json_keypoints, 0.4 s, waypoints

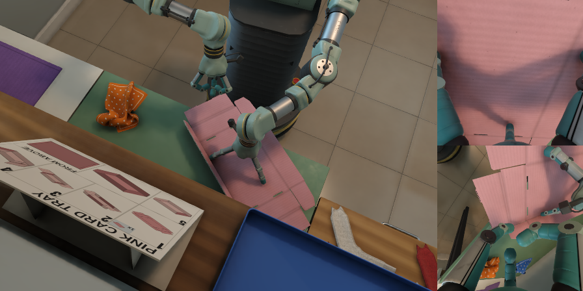R 497 -115 114, 36 10 -93, 93 7 37, 10, tips 0 0 147, 17 10 108, -16 10 108. L 643 44 -4, 1 0 -100, -98 17 -1, 142, tips 0 110 127, 96 -56 128, -95 -56 128. Base. Camera 1122 56 1191, -38 -8 -92, -28 96 3
{"right": {"points": [454.0, -127.2, 225.4, 483.1, -116.1, 108.5, 510.8, -114.0, 119.5], "thumb": [0.0, -0.1, 146.7], "index": [17.0, 9.9, 108.0], "middle": [-16.5, 9.8, 108.0]}, "left": {"points": [641.8, 43.7, 116.1, 563.2, 58.0, -4.6, 722.8, 29.7, -3.1], "thumb": [0.0, 109.8, 126.7], "index": [95.8, -56.4, 128.1], "middle": [-95.5, -55.7, 128.4]}, "base": [0.0, 0.0, 0.000]}

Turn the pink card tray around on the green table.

{"right": {"points": [454.5, -127.2, 225.1, 483.4, -116.2, 108.1, 511.5, -114.0, 119.2], "thumb": [0.0, -0.3, 146.9], "index": [17.0, 10.0, 108.0], "middle": [-16.6, 9.9, 108.0]}, "left": {"points": [642.8, 43.9, 110.3, 561.2, 45.8, -9.2, 723.2, 42.2, -10.1], "thumb": [0.0, 108.8, 127.4], "index": [91.8, -56.4, 130.1], "middle": [-93.8, -52.2, 130.6]}, "base": [0.1, 0.0, 0.000]}
